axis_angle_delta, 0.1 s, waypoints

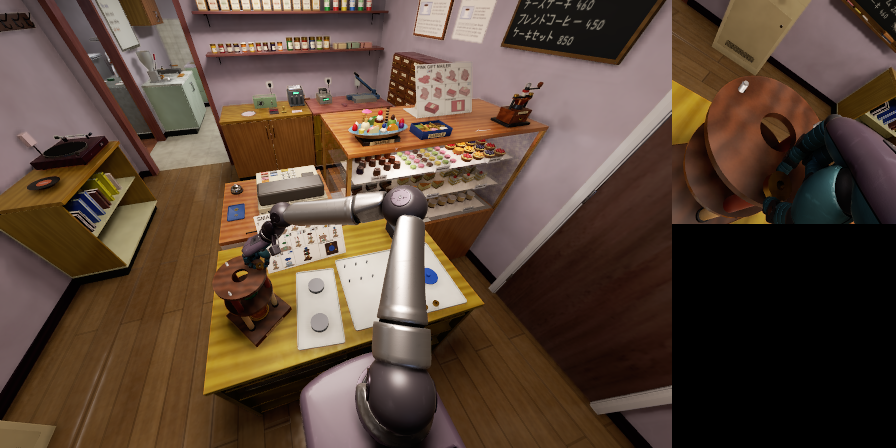R 543 244 327, 0 0 -100, 14 99 0, 12, tips 16 28 124, 16 65 125, 6 45 62, -10 43 56, -22 42 51. Base. Camera 22 129 979, 68 -22 -70, -30 -95 0

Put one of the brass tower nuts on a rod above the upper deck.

position: 0.0 0.0 -0.3; rotation: -0.04 0.02 -1.00 13.2; gripper: 0.0; thumb: 0.2 1.4 -0.4; index: 0.2 -1.3 -0.4; middle: 0.0 -0.1 0.1; ring: 0.0 0.0 0.0; little: 0.1 -0.1 0.1
base: 0.0 0.0 0.0
